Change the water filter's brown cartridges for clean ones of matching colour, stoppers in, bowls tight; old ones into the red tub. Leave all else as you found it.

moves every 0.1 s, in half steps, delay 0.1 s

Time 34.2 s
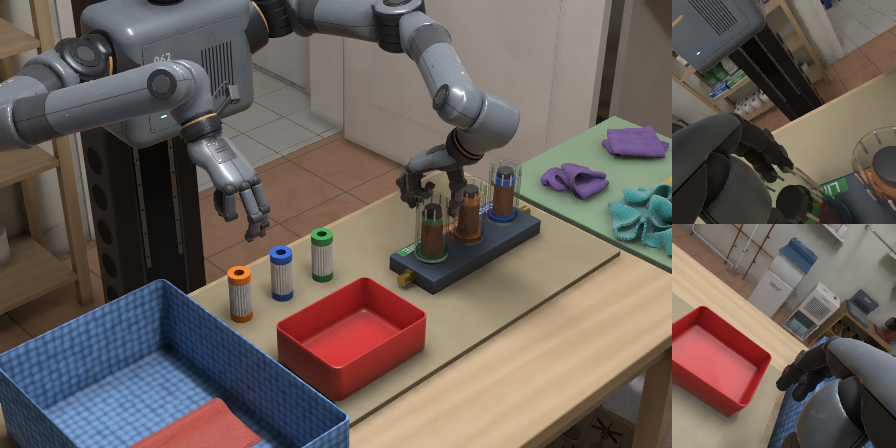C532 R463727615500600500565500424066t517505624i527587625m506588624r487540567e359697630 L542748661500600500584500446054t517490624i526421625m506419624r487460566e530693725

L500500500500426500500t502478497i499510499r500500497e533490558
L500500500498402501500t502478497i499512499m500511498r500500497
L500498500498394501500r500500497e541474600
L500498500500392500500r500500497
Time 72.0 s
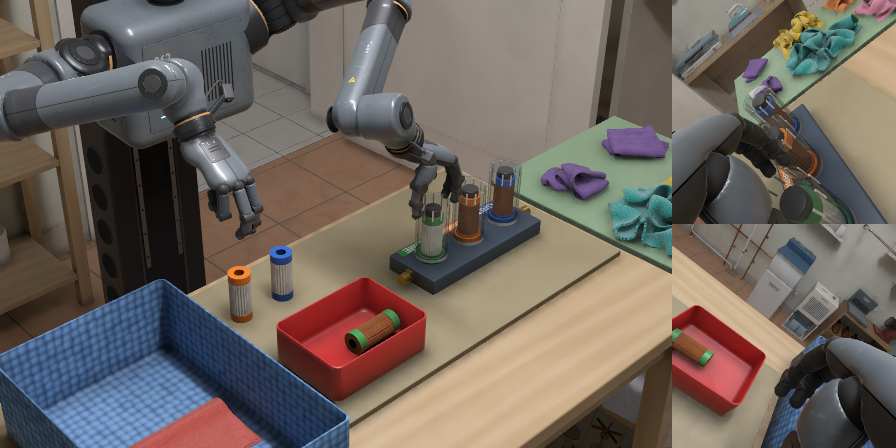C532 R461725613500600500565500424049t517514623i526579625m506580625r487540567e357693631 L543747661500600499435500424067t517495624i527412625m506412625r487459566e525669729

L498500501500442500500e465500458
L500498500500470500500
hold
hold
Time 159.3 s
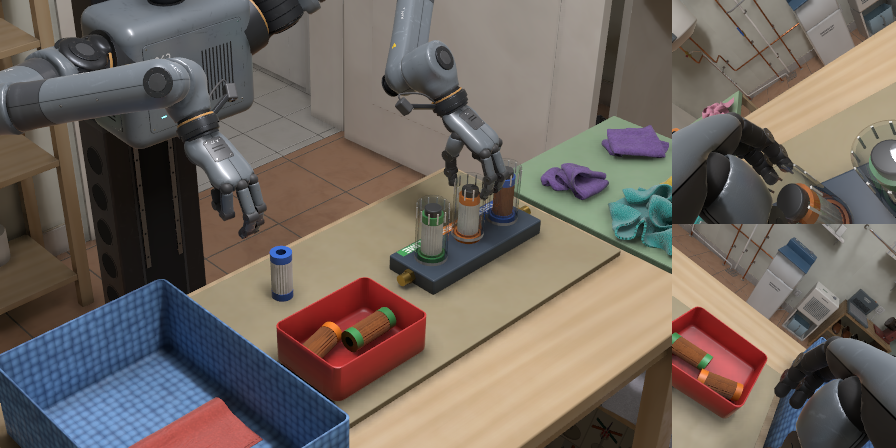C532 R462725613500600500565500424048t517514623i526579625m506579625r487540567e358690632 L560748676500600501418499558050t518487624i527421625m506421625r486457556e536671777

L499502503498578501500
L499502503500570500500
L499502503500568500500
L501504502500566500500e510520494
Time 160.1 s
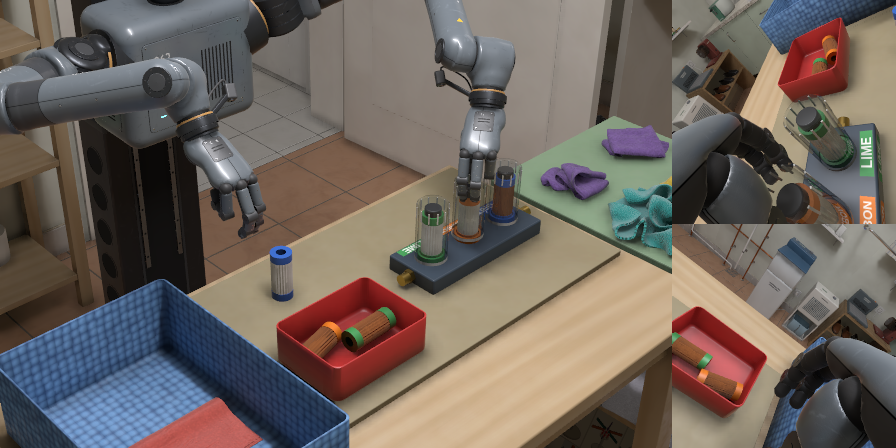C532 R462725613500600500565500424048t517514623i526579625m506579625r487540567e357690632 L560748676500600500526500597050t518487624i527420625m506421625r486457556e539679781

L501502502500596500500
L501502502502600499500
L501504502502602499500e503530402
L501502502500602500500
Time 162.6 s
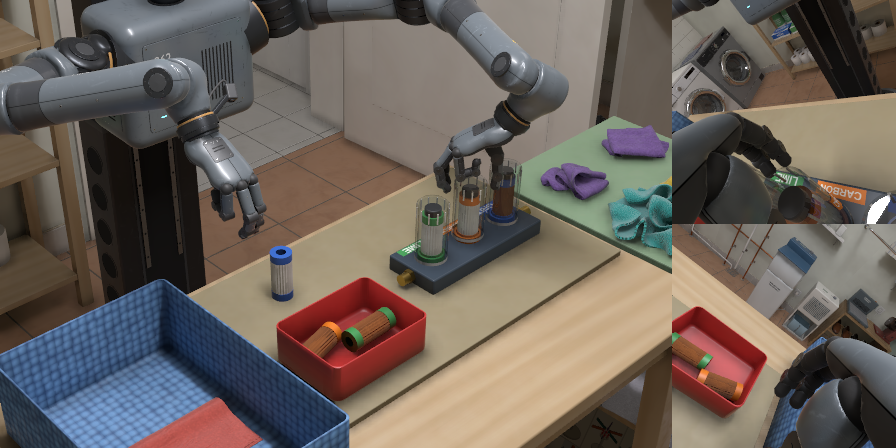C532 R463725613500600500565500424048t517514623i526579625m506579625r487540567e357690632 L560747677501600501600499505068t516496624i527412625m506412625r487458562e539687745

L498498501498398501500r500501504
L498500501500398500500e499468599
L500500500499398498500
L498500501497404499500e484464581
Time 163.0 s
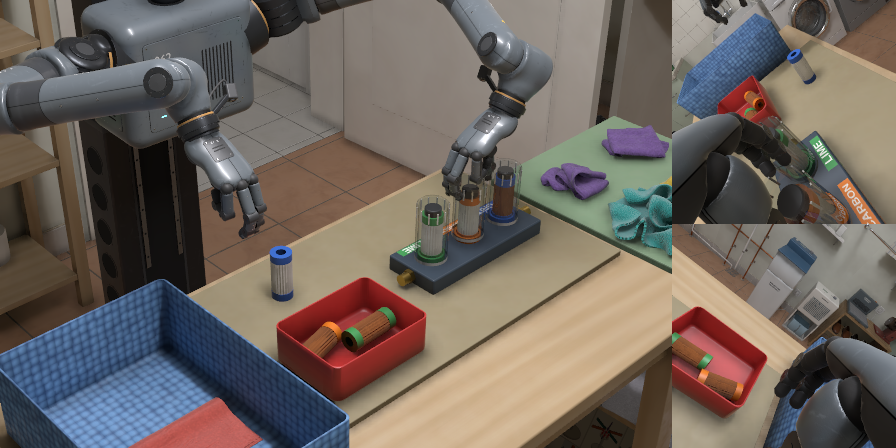C532 R463725613500600500565500424048t517514623i526579625m506579625r487540567e357690632 L560747677500600502568499574068t516495624i527412625m506412625r487460566e541681766

L498500501497410499500
L500500500499418498500
L497500499497428499500e480466531
R500500500 L497500499497434499500
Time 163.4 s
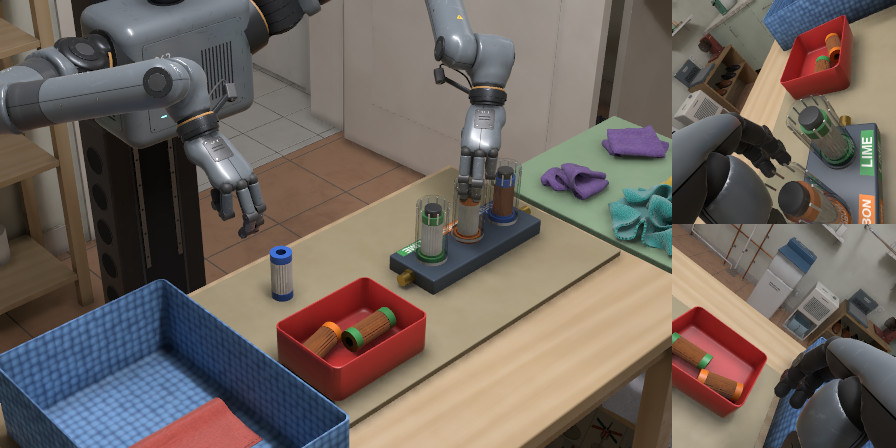C532 R462725613500600500565500424048t517514623i526579625m506579625r487540567e358690632 L560747677500600502508498600068t516495624i527412625m506412625r487460566e537674780

L498498501500438500500
L496500500500436500500e500508517
L497500499497434499500e509528514
L502500499497430499500e512530504
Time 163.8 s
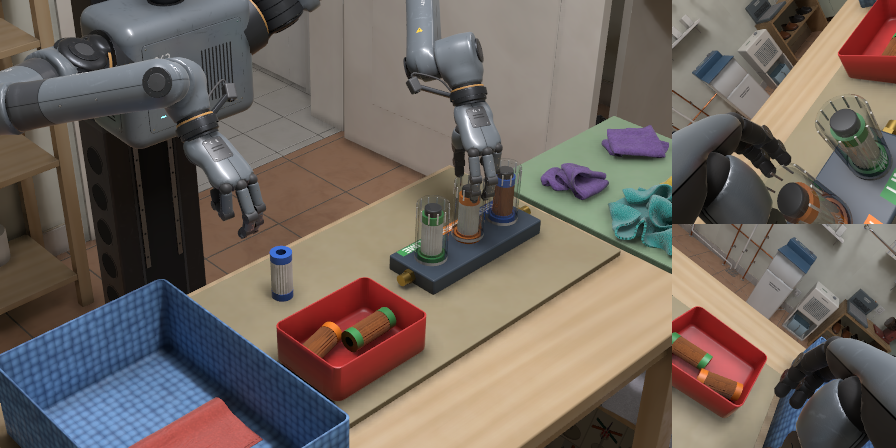C532 R462725613500600500565500424048t517514623i526579625m506579625r487540567e357690632 L560747677500600501460499592068t516495624i527412625m506412625r487460566e535670783

L502500499500418500500
L499500498500406500500
L499500496499400498500
L499500498499398498500e503484418
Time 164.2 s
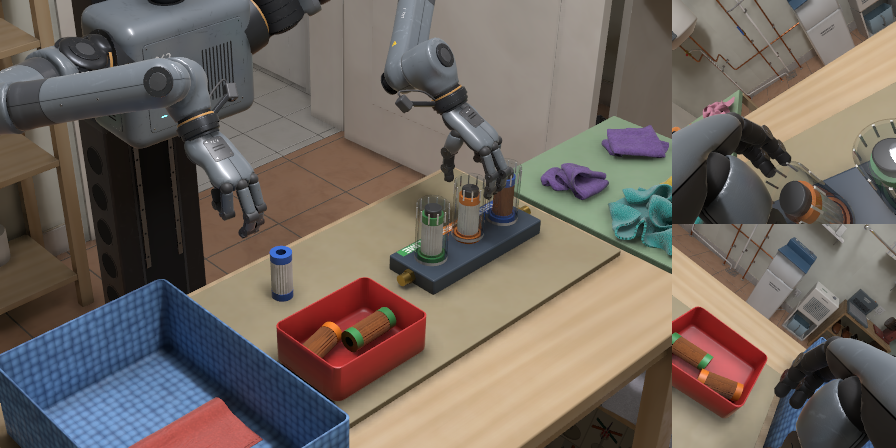C532 R462725613500600500565500424048t517514623i526579625m506579625r487540567e357690632 L560747677499600500413499549068t516495624i527412625m506412625r487460566e537674779

L502500499500398500500
L503500501502398499500
L500502500503400501500e487494404
L500502500503398501500e479490405
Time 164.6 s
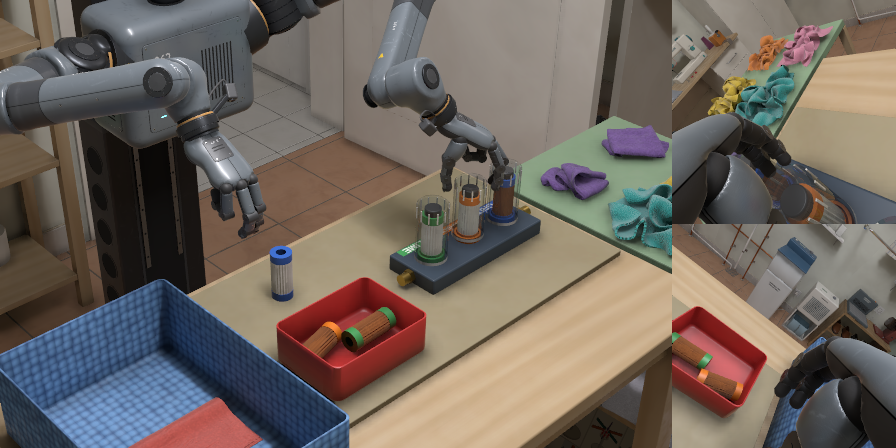C532 R462725613500600500565500424048t517514623i526579625m506579625r487540567e357690632 L560747677500600499403500475068t516495624i527412625m506412625r487460566e538672761

L500500500502398499500
L498500501502402499500e480512424
L498502501501416502500e478506436
L500500500501436502500e474492448
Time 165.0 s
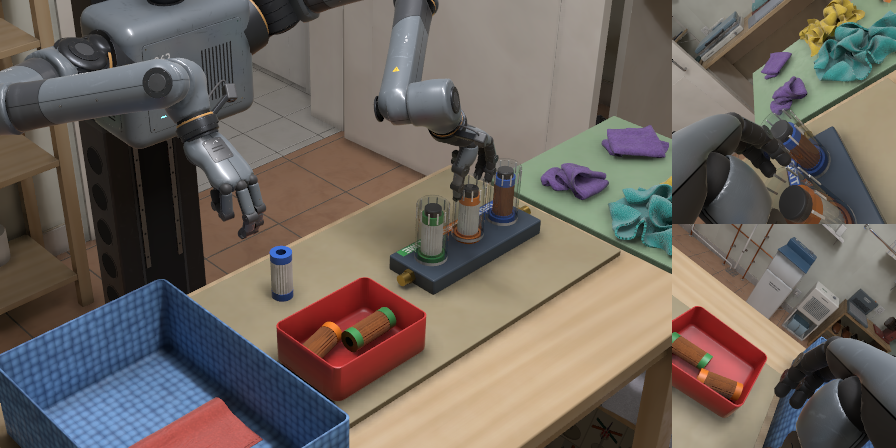C532 R462725613500600500565500424048t517514623i526579625m506579625r487540567e357690632 L560747677500600500439500420068t516495624i527412625m506412625r487460566e534672742

L499498498500464500500
hold
hold
L501500502
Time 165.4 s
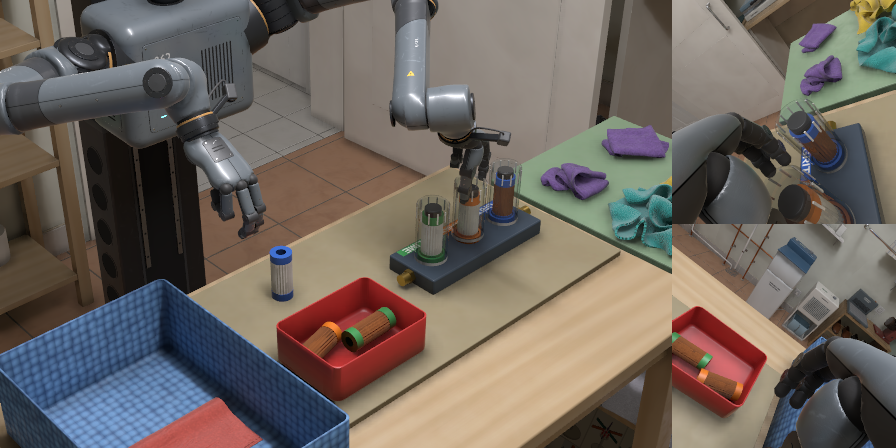C532 R462725613500600500565500424048t517514623i526579625m506579625r487540567e357690632 L560747677500600500466500406068t516495624i527412625m506412625r487460566e530672735

hold
hold
L500500500500504500500t500495500i499505500m500505500
L499502498500508500500
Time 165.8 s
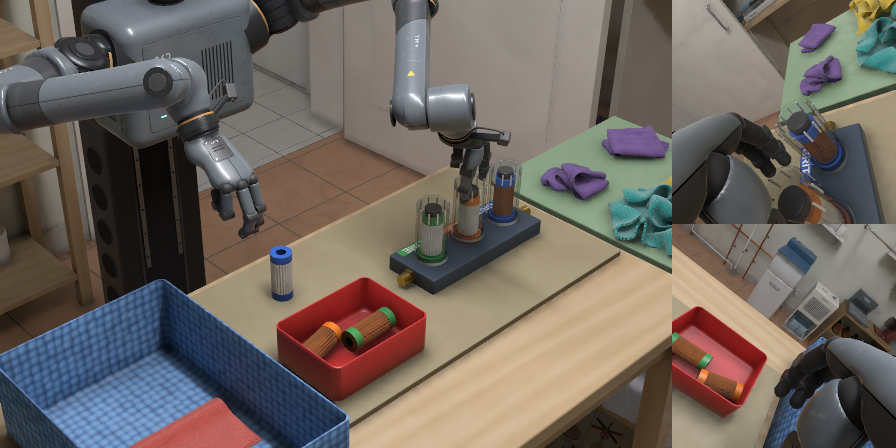C532 R462725613500600500565500424048t517514623i526579625m506579625r487540567e357690632 L560748677500600500466500406067t516495624i527412625m506412625r487460566e530672736

L501504497502508499500t500495500i499505500m500505500
L502504499502506499500t500496500i500505500m500505500
L502502499500504500500t500496500i500505500m500505500
L500500500498504501500t501501500i500505500m500505500
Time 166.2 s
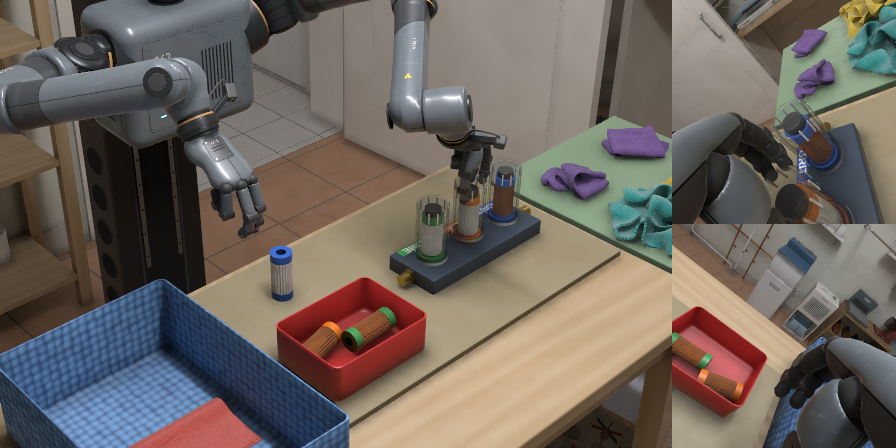C532 R462725613500600500565500424048t517514623i526579625m506579625r487540567e357690632 L560748676500600500461501408055t516490624i527419625m506419625r487460566e530672735

L500500500500506500500i500505500m500501500
L500500500500508500500t500495500i500501500m500502499
L500500500500526500500t500485499i500504499m500505498r500500498e501488513
L500500500500548500500t500478498i499508499m500509498r500500497
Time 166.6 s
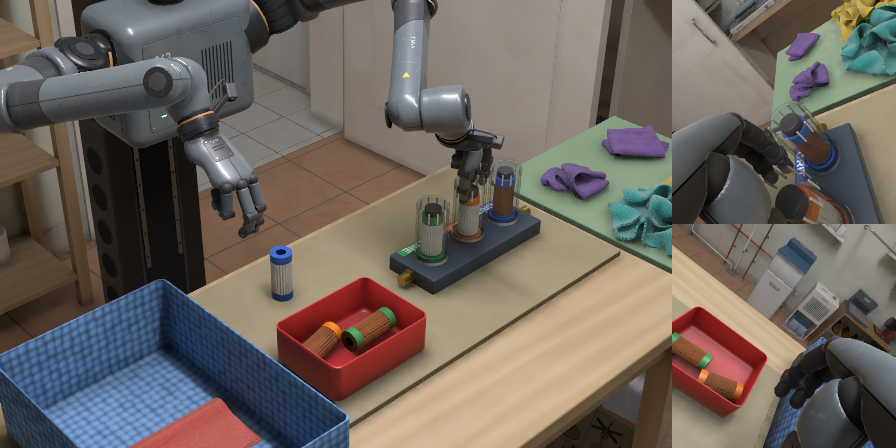C532 R462725613500600500565500424048t517514623i526579625m506579625r487540567e357690632 L561748676500600500455500411053t517490624i526421625m506421625r487460566e531671736

L498500501500574500500t501478497i499509499m500510498r500500497
L499498503500596500500t501478497i499511499m500512498r500500497e515476572
L499498503498606501500r500500497
L499500503498606501500r500500497
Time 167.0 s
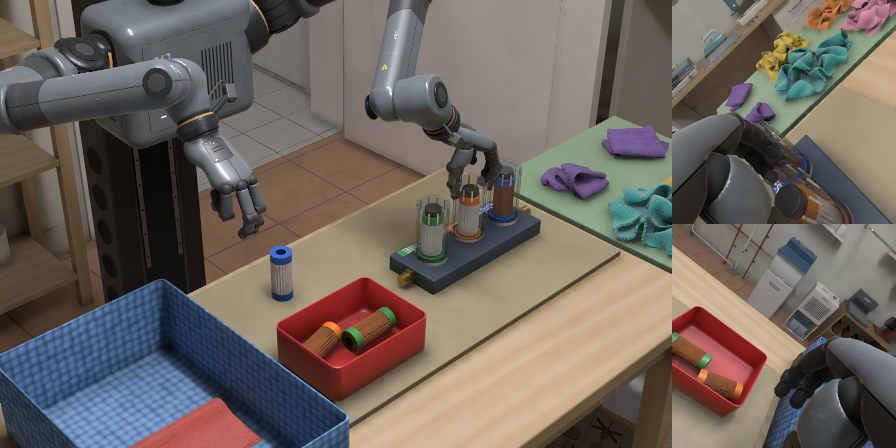C532 R462725613500600500565500424048t517514623i526579625m506579625r487540567e357690632 L561748676500600500412500453050t517488624i526422625m506421625r487460562e533667746

L497500503500608500500r500500497e515500599
L497498503500608500500
L497498503498608501500r500499498
L498498505499606503500
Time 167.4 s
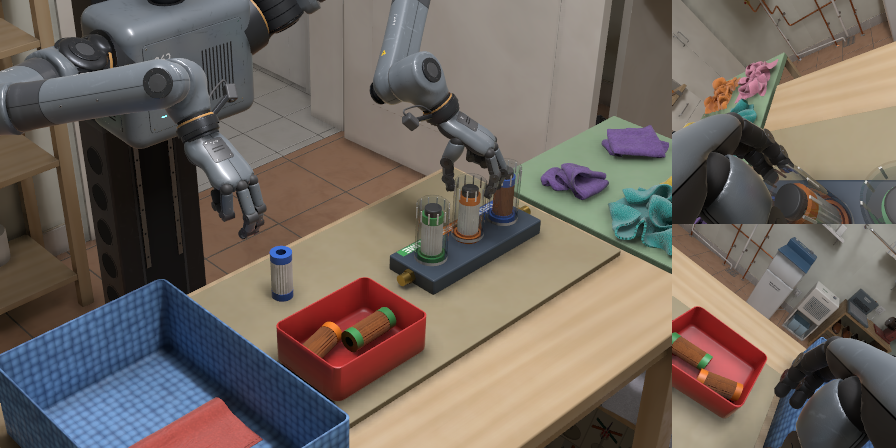C532 R462725613500600500565500424048t517514623i526579625m506579625r487540567e357690632 L560749676500600500405500532050t517488624i526421625m506421625r487460559e536667767

L498498505500596500500
L500498504500588500500t500479497i499512498m500512497r500499499
L500500504499580503500
L502500506499572503500
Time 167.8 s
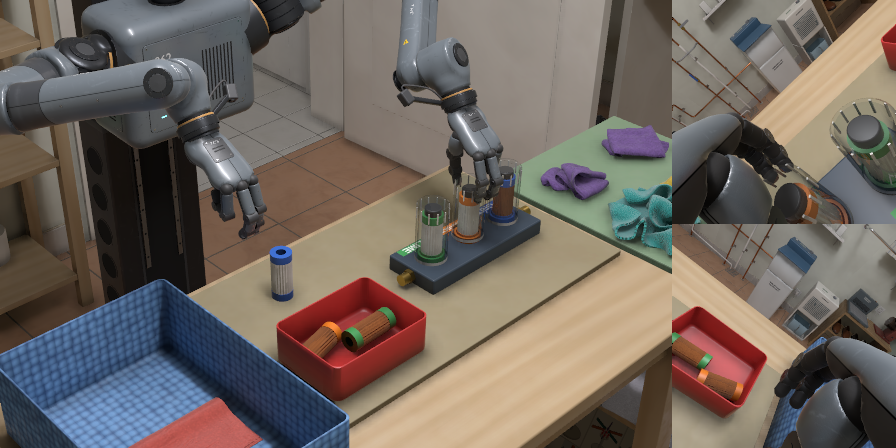C532 R462725613500600500565500424048t517514623i526579625m506579625r487540567e357690632 L560749676501600501450500586050t517487624i526421625m506420625r487458557e536672782

L502498506500566500500
L504498505500564500500e509518495
L503498503501566502500e517538489
L503498503501570502500e521546481
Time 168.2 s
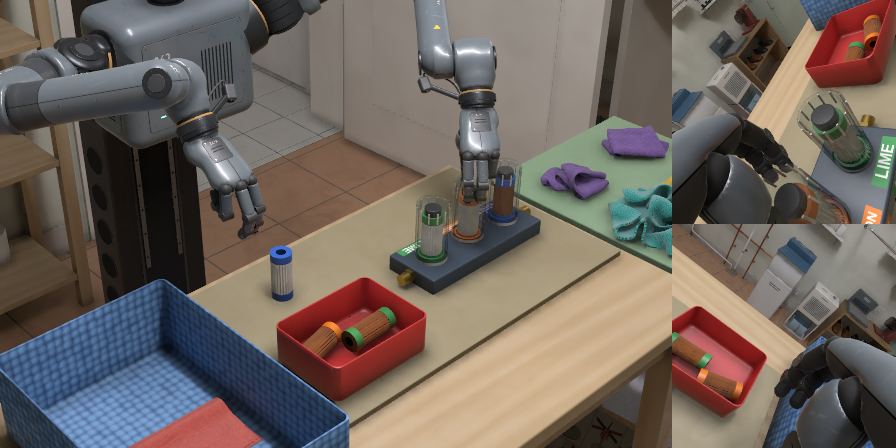C532 R462725613500600500565500424048t517514623i526579625m506579625r487540567e357690632 L560749676501600500498500600050t517487624i526421625m506420625r487458557e537673783

L504498505501576502500e521548471
L503498503501588502500
L503500503501600502500
L503500503501606502500
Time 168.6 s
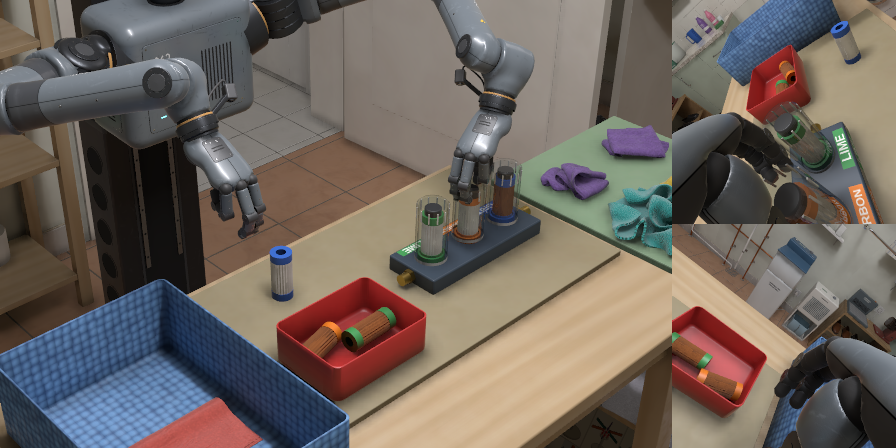C532 R462725613500600500565500424048t517514623i526579625m506579625r487540567e357690632 L560749676501600500549500587050t517487624i526421625m506420625r487458557e541683776

L503498503501608502500e502530394
L503500503503608501500
L503500501502608499500
L501500502502608499500e473512397
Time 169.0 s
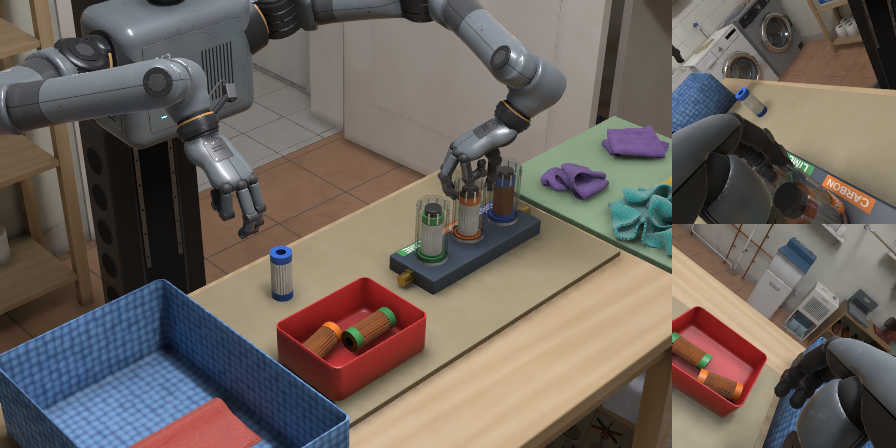C532 R462725613500600500565500424048t517514623i526579625m506579625r487540567e357690632 L560749677500600499597500525050t516487624i526421625m506420625r487458557e542690755

L501500502503604501500
L501500502503588501500e471500436
L501498502502564499500e479488461
L499498503502534499500
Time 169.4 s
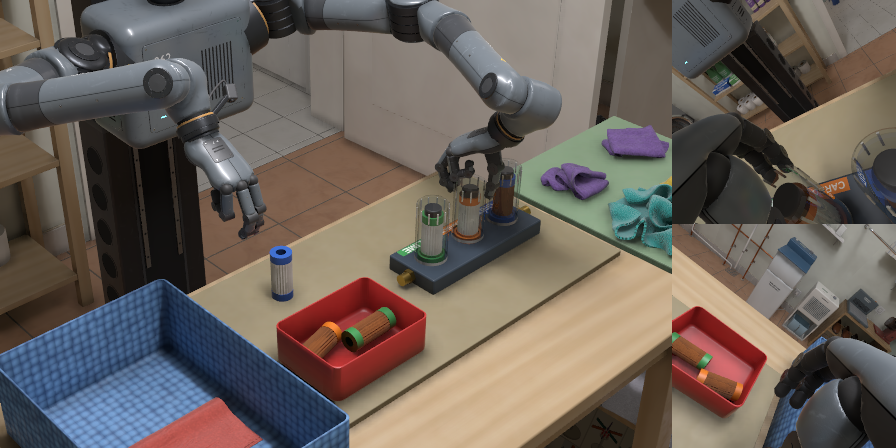C532 R462725613500600500565500424048t517514623i526579625m506579625r487540567e357690632 L560749677499600500585500447050t516487624i526421625m506420625r487458557e537692736

hold
L501498502500502500500
hold
hold
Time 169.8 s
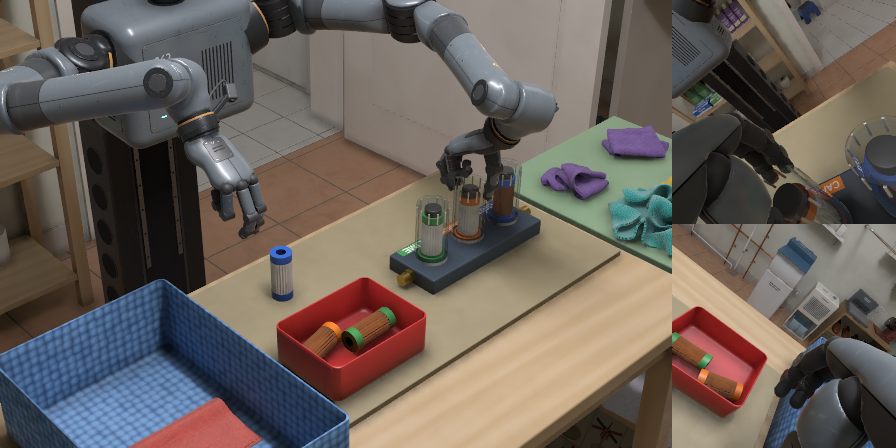C532 R462725613500600500565500424048t517514623i526579625m506579625r487540567e357690632 L560749677500600500579500438050t515488624i526422625m506421625r487458557e535691733

Lt501484498i500507499m500508498r500499499
L499496503t500495500i500502500m500503500r500500499
Lt500501500i500499500m500499500r500501500e498490501
L500494500500496500500t500501500i500498500r500501501
L500494500500478500500t500501500i500498500m500498500
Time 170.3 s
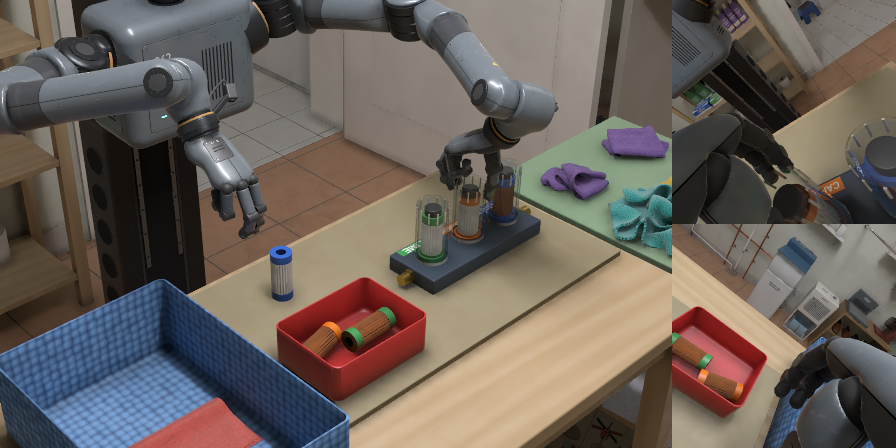C532 R463725613500600500565500424048t517514623i526579625m506579625r487540567e357690632 L560749677500600500579500439054t515490624i526421625m506419625r487458557e535690734

L498498501500456500500t500502500i500498500m500498500
L499500503500430500500t501505500i501494500m500494500r500500502
L501500502500410500500t501506500i501492500m500493500r500501505e523486566
L501500502498400501500t501503500r500501505
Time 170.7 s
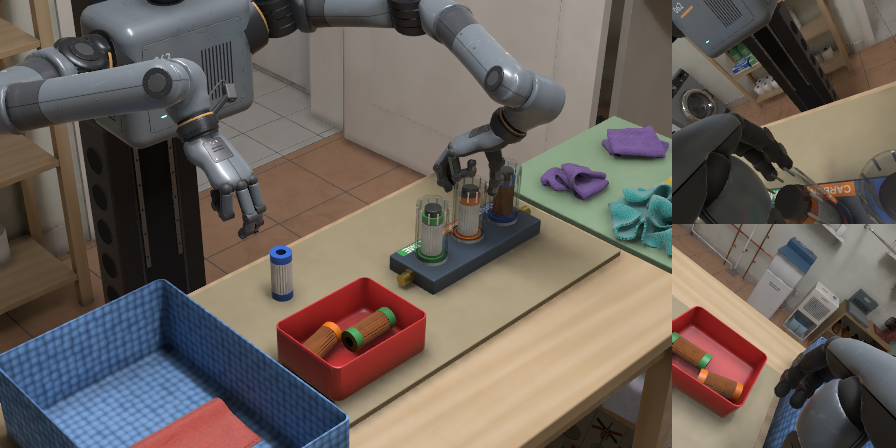C532 R462725613500600500565500424048t517514623i526579625m506579625r487540567e357690632 L560748677500600501597500475062t515493624i527416625m506415625r487458559e537690738

L500498500498400501500t501501500r500501506e519474595
L498498501498398501500
L498498501500398500500r500500503e504466601
L498500501500400500500
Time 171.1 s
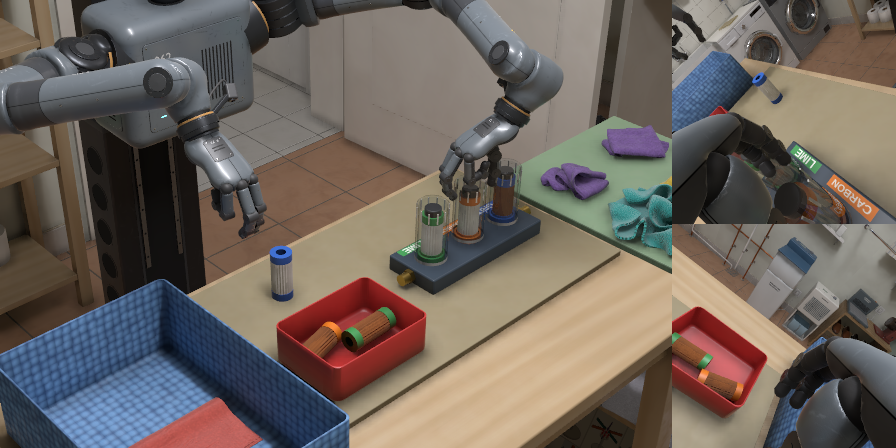C532 R462725613500600500565500424048t517514623i526579625m506579625r487540567e357690632 L560748677500600501587499549068t516495624i527412625m506411625r487460565e542685758

L500500500497400499500r500500501
L499500503497406499500e484466575
L498498501497414499500
L497498499497422499500e479464540
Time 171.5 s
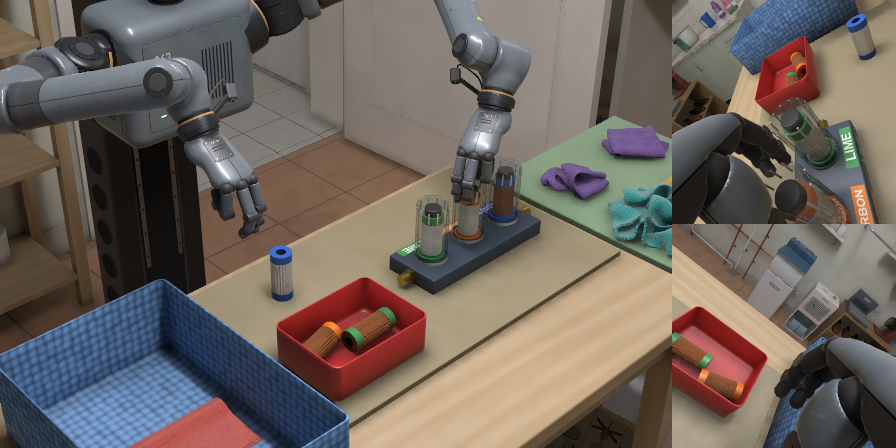C532 R462725614500600500565500424048t517514623i526579625m506579625r487540567e357690632 L561748677500600501532499595068t516496624i527411625m506411625r487460566e539677776

L497500499498432501500
L498500501500436500500
L498500501500436500500e494494517
L497500499497434499500e503516514
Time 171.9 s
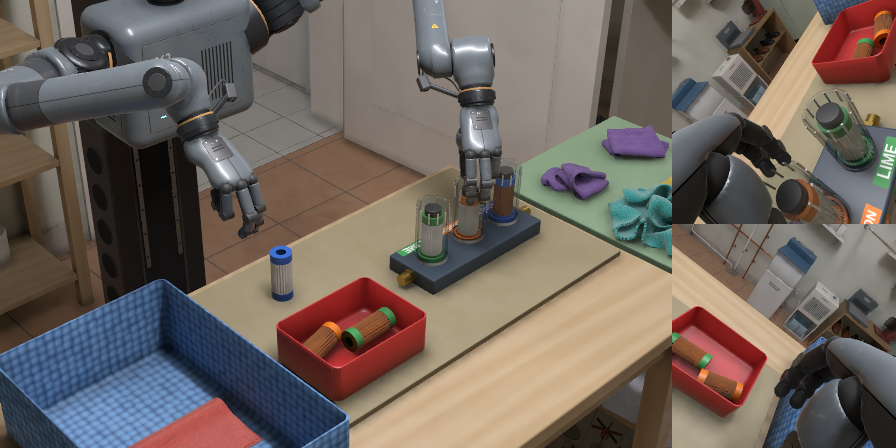C532 R462725613500600500565500424048t517514623i526579625m506579625r487540567e357690632 L560748677500600501480499598068t516496624i527411625m506411625r487460566e536671782

L499500498497432499500e510530509
L499500498500424500500
L502500499500412500500
L501498497499402498500
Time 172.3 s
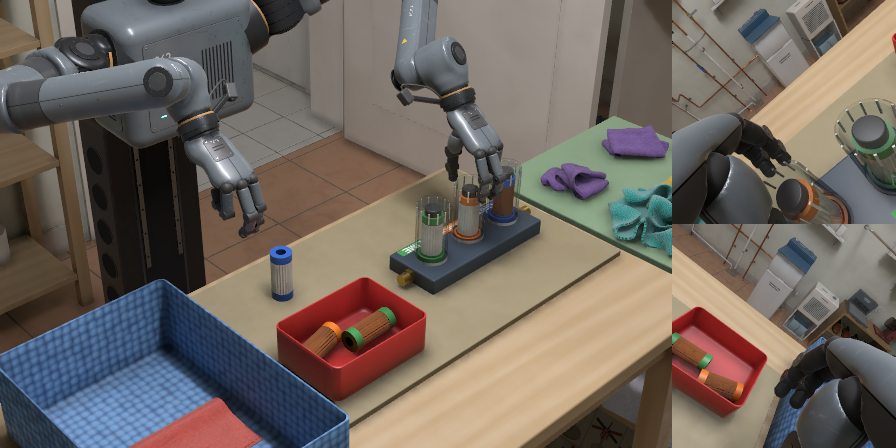C532 R462725614500600500565500424048t517514623i526579625m506579625r487540567e357690632 L560748677500600501438499578068t516496624i527411625m506411625r487460566e537675783

L499498498499398498500
L501500497500398500500
L501500497500398500500
L500502500502398499500e493494402
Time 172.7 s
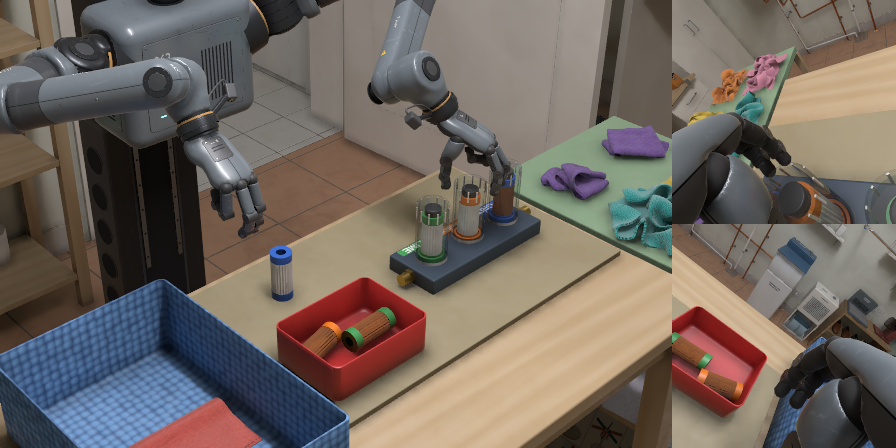C532 R462725613500600500565500424048t517514623i526579625m506579625r487540567e357690632 L560748677500600499401500515068t516496624i527411625m506411625r487460566e539674769

L500502500503398501500e483490399
L500500500503400501500
L500498500503398501500e479506416
L498500501503406501500e476504426
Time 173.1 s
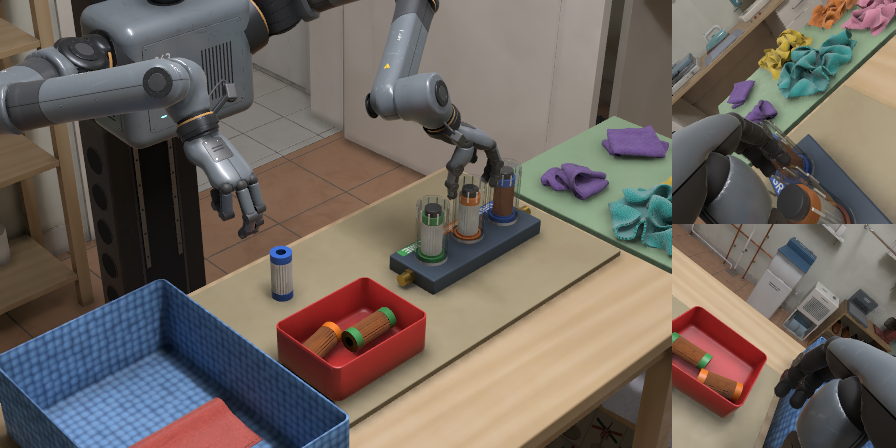C532 R462725613500600500565500424048t517514623i526579625m506579625r487540567e357690632 L561748677500600500424500435068t516496624i527411625m506411625r487460566e537674750

L497500499503424501500e469490437
L498500501500446500500e471482453
L500496500500474500500
L500498500
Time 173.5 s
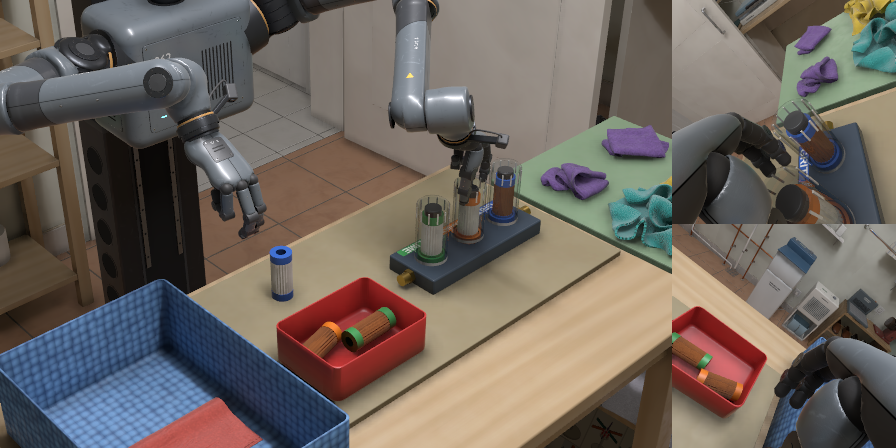C532 R462725613500600500565500424048t517514623i526579625m506579625r487540567e357690632 L560748677500600500466500406068t516496624i527411625m506411625r487460566e531672736

hold
hold
hold
L497500499499506498500t500499500i500502500m500502500
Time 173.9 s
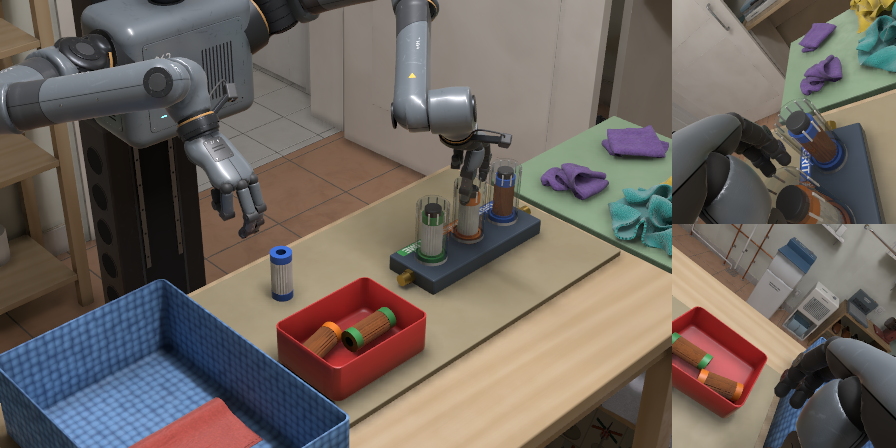C532 R462725613500600500565500424048t517514623i526579625m506579625r487540567e357690632 L560748677500600500466500406068t516496624i527411625m506411625r487460566e530672735

L497500499499510498500t500496500i500505500m500505500
L500502500500508500500
L502502499500506500500t500496500i500505500m500505500
L500502500500504500500t500496500i500505500m500505500
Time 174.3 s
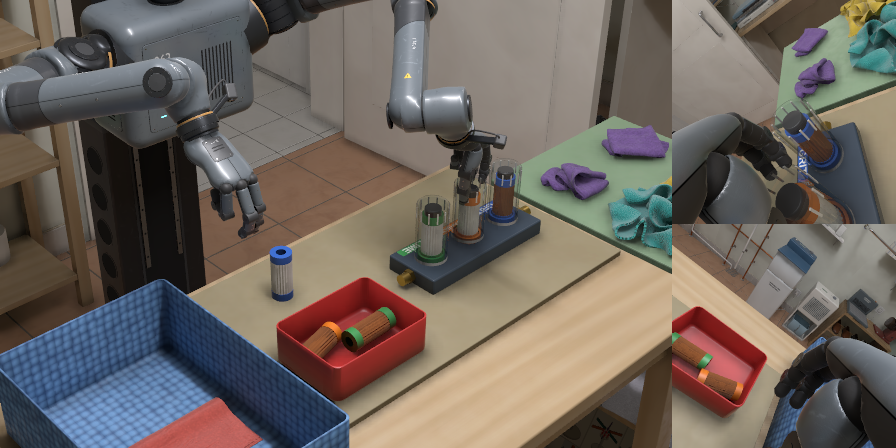C532 R462725613500600500565500424048t517514623i526579625m506579625r487540567e357690632 L560748676500600500462500408061t516493624i527416625m506415625r487460566e531672736

L500500500500504500500t500496500i500505500m500505500
L500498500500506500500t500501500i500505500m500506499
L500498500498510501500i500501500m500506499
L500500500498526501500t500495500i500502500m500502499
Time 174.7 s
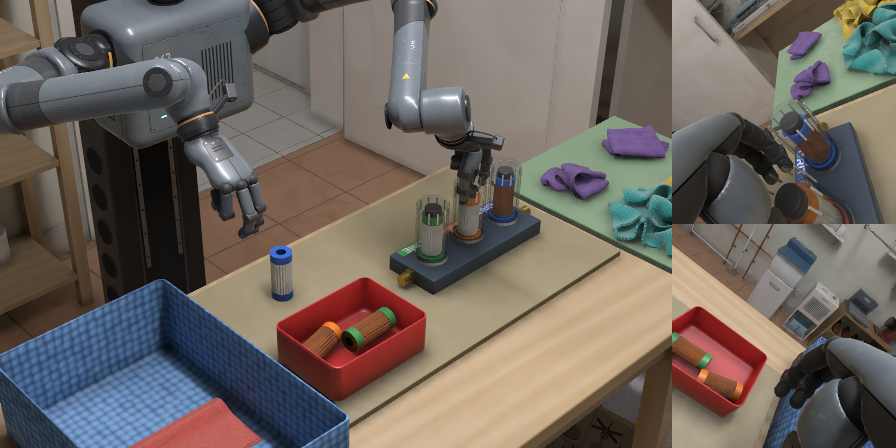C532 R462725613500600500565500424048t517514623i526579625m506579625r487540567e357690632 L560749676500600500458500409054t517491624i527420625m506421625r487460566e531672736

L499500498500548500500t501486499i500506499m500505498r500500498
L499498498500574500500t501479498i499510499m500509498r500500497
L498498501500596500500t501479497m500510497r500500497e514476570
L498498501498604501500t501478497i499512498m500512497r500500497
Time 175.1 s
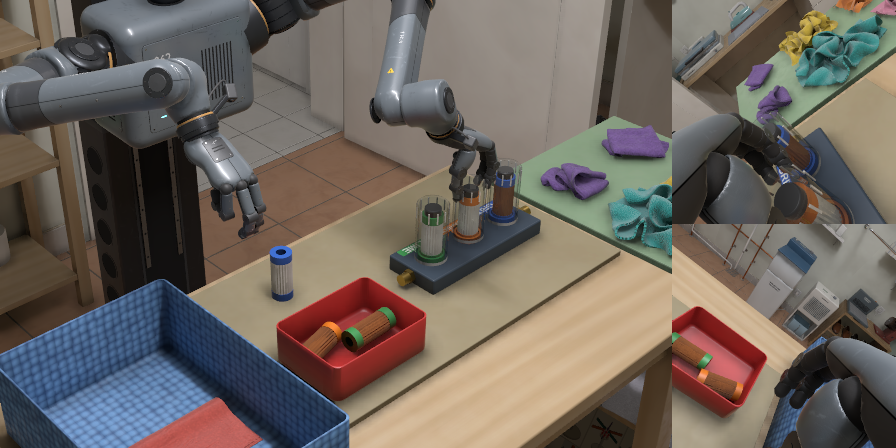C532 R462725613500600500565500424048t517514623i526579625m506579625r487540567e357690632 L560749676500600500423500437051t517488624i526421625m506422624r487460564e533669743

L498498501498606501500r500500497
L496498501498608501500t501479497i499513498r500500497e515502599
L496498501500608500500m500512497r500500497
L496498501500606500500
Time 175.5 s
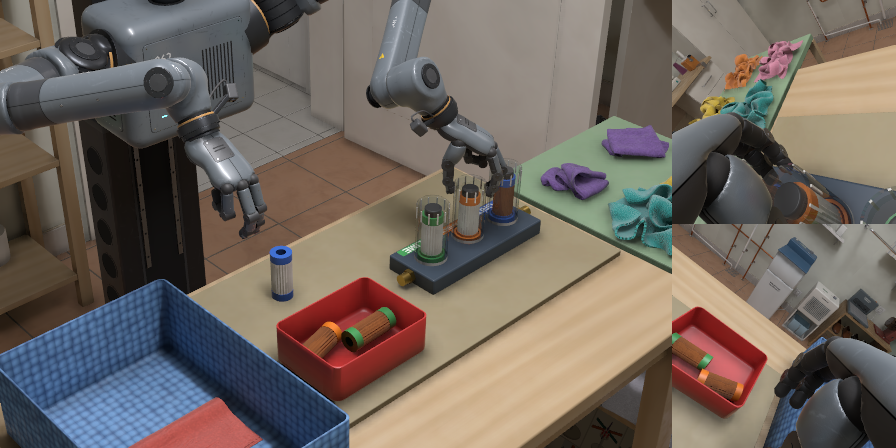C532 R463725613500600500565500424048t517514623i526579625m506579625r487540567e357690632 L560749676500600500401500513050t517488624i526421624m506422624r487460560e536667763

L494498502498604501500r500499498e499518586
L495498504498596501500
L495498504499588503500e499520548
L497498503499578503500m500513497r500499499
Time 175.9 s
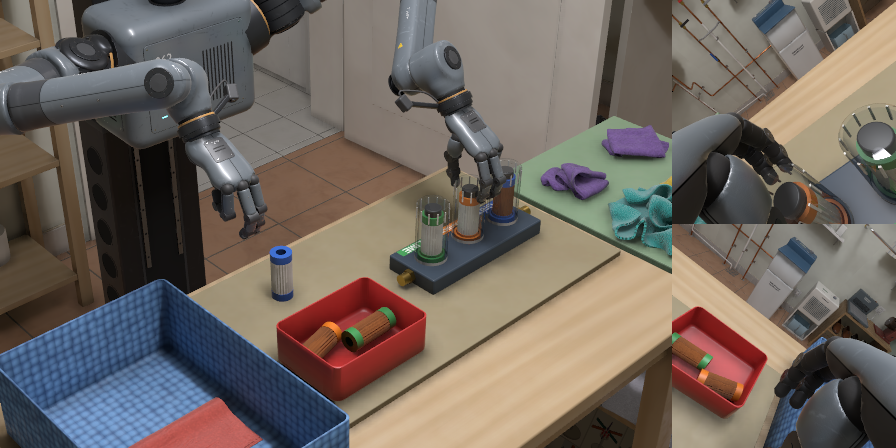C532 R463725613500600500565500424048t517514623i526579625m506579625r487540567e357690632 L560749676500600500431500572050t516487624i527421625m506421624r487459558e536671780

L497498503499570503500
L497498503500566500500
L499498503500564500500e508516493
L499498503501568502500e517536487
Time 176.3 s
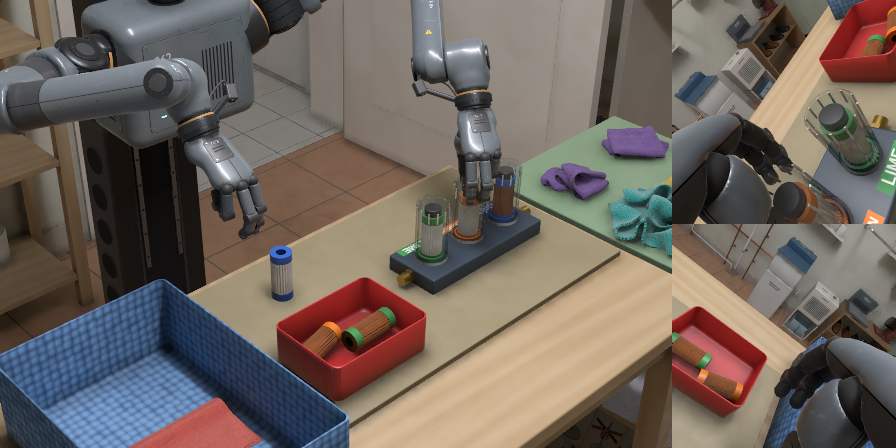C532 R463725613500600500565500424048t517514623i526579625m506579625r487540567e357690632 L560749676501600500480500598050t516487624i527421625m506421625r487458557e536673783

L499498503501572502500e520546479
L499498503501578502500e521548466
L499498503503590501500
L499498503503602501500
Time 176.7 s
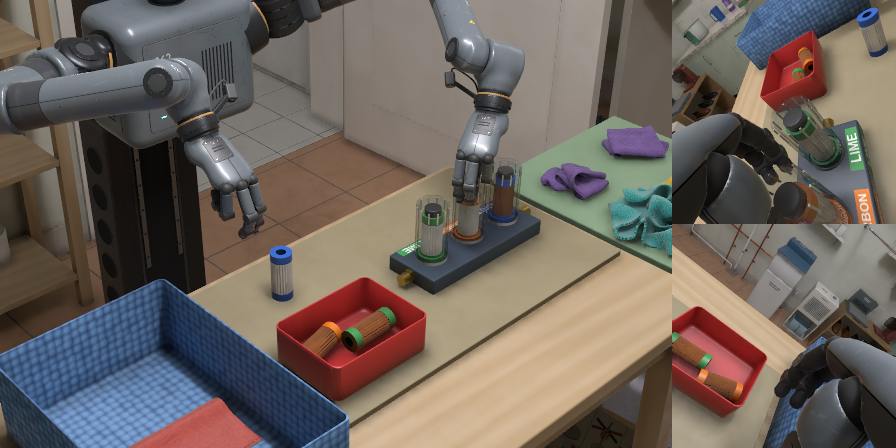C532 R462725613500600500565500424048t517514623i526579625m506579625r487540567e357690632 L560749676501600500542500591050t516487624i527421625m506421625r487458557e540682779

L499498503501608504500
L499498503501608504500e500532395
L499498503500606500500
L499498503502608499500e478516393
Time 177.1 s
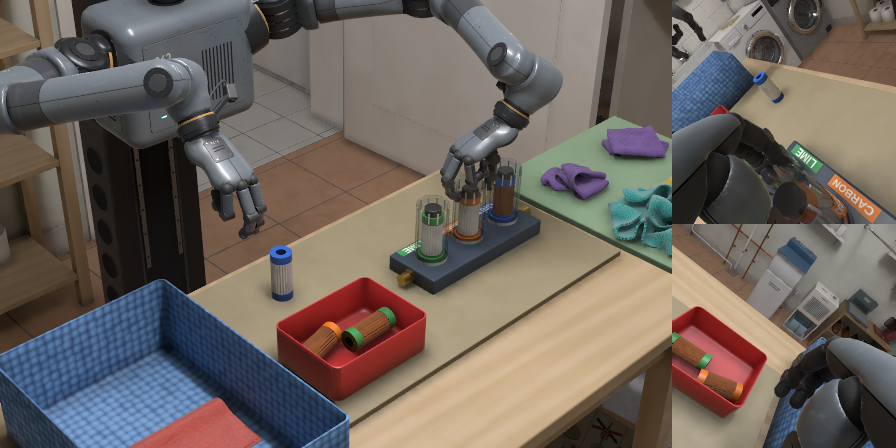C532 R463725613500600500565500424048t517514623i526579625m506579625r487540567e357690632 L560749676500600500595500532050t516488624i526421625m506422625r487458557e543690759

L497498503502608499500
L499498503502602499500e470504417
L499498503502586499500t503479497r500499499
L499498503502564499500e479488463
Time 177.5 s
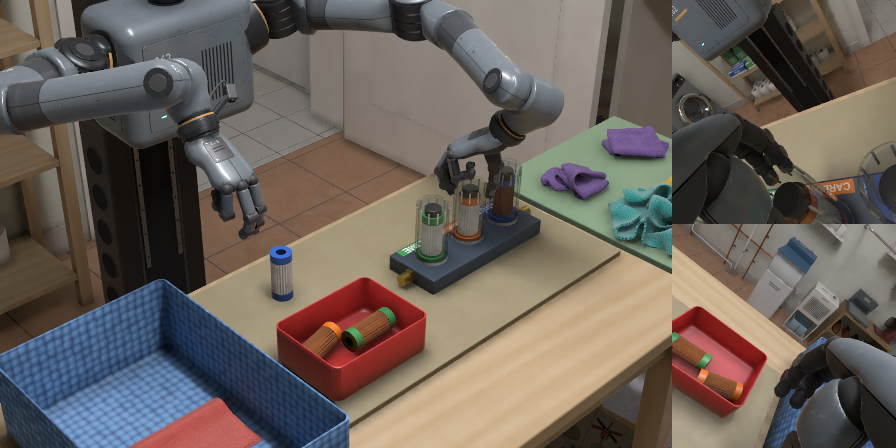C532 R463725613500600500565500424048t517514623i526579625m506579625r487540567e357690632 L560749676500600500590500456050t516489624i526422625m506422625r487458557e538693739

L499498503500532500500
hold
hold
L499496503t501480498i499510499m500510498
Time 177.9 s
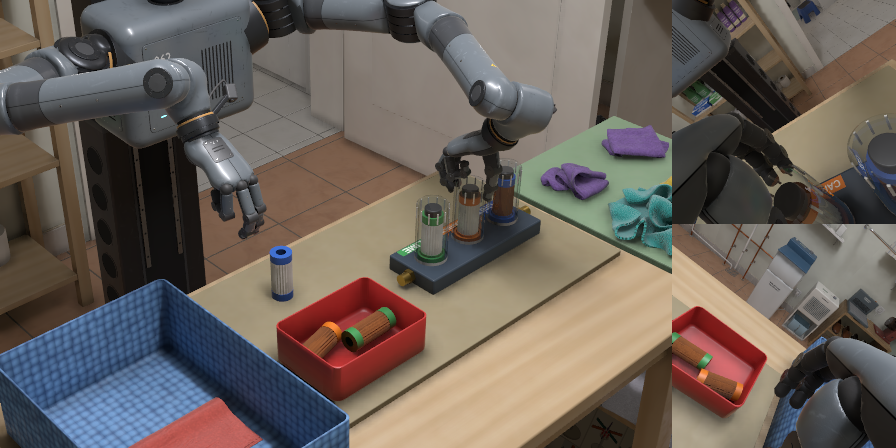C532 R462725613500600500565500424048t517514623i526579625m506579625r487540567e357689632 L560749677500600500579500438050t517489624i526422625m506423625r486457556e536691734

Lt500491499i500504499m500504499
L499494503t500501500i500499500m500499500
L499494503500498500500i500499500
L500494500500480500500t500501500i500498500m500498500
L500496500500456500500t500501500i500498500m500498500e506494517
